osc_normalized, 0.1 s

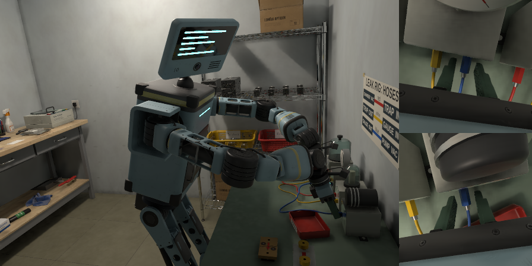R 620 -159 895, 39 0 -92, 0 -100 0, 32. L 620 88 897, 38 0 -93, 0 -100 0, 32. Base. Camera 475 -1189 1473, -29 92 -26, 96 27 -9

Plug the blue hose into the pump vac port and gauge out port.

[-0.047, 0.002, 0.076, 0.000, 0.000, 0.000, 0.25, -0.049, -0.003, 0.079, 0.007, -0.011, 0.013, 0.25, 0.000, 0.000, 0.000]
